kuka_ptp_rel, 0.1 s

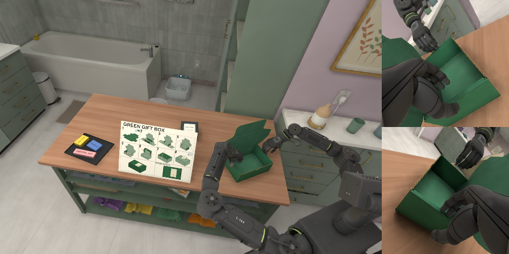R joints 84 47 -80 82 120 -68 -57, 553 -155 92, 2 12 -99, 7 99 12, 36, tips 13 15 105, 18 63 106, 4 63 105, -10 63 102, -23 65 92. L joints 95 42 -91 87 123 -62 -48, 540 100 116, 0 -9 -100, -9 99 -9, 35, tips 13 -15 104, 18 -63 105, 4 -63 106, -11 -64 102, -23 -66 92. Torso joints 610. Base. Camera 10 671 1074, 64 -32 -70, -38 -92 8

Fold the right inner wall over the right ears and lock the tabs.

R: GRIP(33.4)
L: GRIP(35.0)
